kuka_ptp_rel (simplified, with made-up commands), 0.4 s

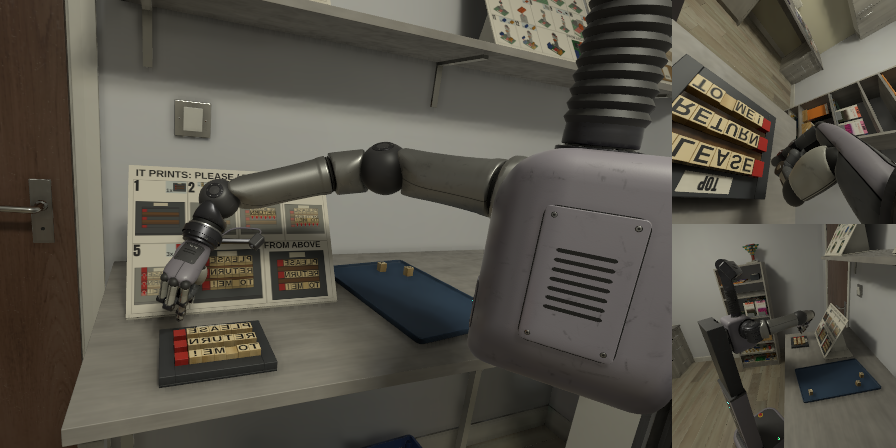R joints 94 18 66 60 -36 -58 -94, 564 26 62, 16 6 -98, -38 93 0, 0, tips 18 37 67, 14 42 105, 5 36 63, -8 33 56. Torso joints 819. Base. Camera 74 439 379, 46 -86 -23, -86 -49 10

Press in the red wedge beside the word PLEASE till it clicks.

PTP_REL {A1 5.30, A2 1.66, A3 -0.68, A4 8.14, A5 0.01, A6 2.19, A7 5.68}
SET_index({index_x 0.5, index_y -1.7, index_z -0.5})
